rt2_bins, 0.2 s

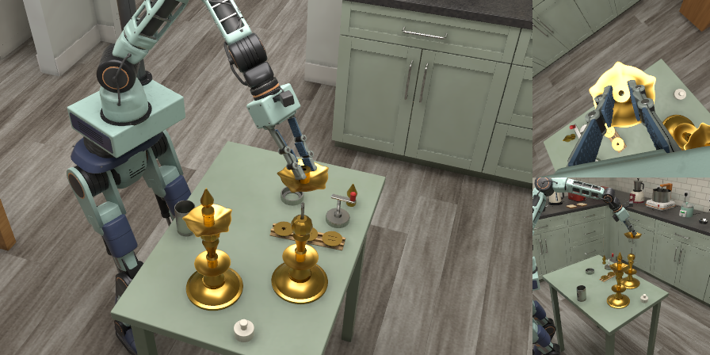R 698 -2 1196, 57 1 -82, 0 -100 -1, 26. Base. Camera 1396 -890 2132, -51 56 -65, 74 67 -1

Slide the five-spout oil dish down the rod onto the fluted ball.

0 128 128 124 128 128 128 255 128 128 128
